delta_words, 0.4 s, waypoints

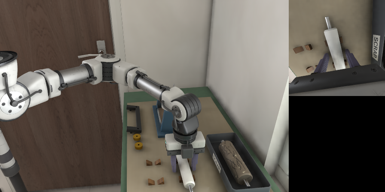R 98 554 536, 1 100 0, 100 -1 6, 52. Base. Camera 583, -2 48 88, 100 5 0

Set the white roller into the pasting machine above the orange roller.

R right 0 tipaway 0 close 32 B500500500
